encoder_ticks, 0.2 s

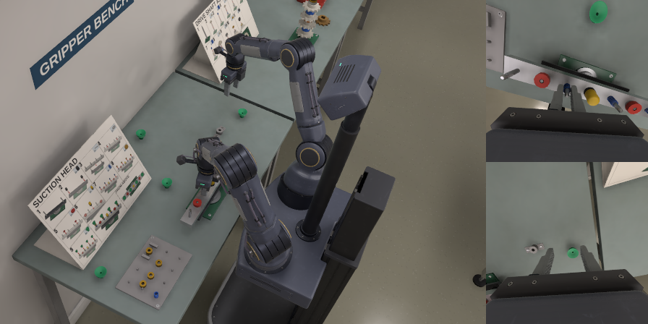R joints 3 30 -27 82 -6 62 -14, 482 -421 132, 0 -1 -100, -16 -99 1, 52. L joints -30 27 1 118 -24 49 63, 346 56 111, 0 0 -100, 24 -97 0, 14. Torso joints 540. Base. Camera -67 1016 1571, 19 -60 -77, -90 -43 12
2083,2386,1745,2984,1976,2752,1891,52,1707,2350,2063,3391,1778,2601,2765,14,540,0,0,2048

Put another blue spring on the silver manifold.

2083,2386,1745,2984,1976,2752,1891,52,1708,2353,2062,3392,1776,2597,2766,24,539,0,0,2048
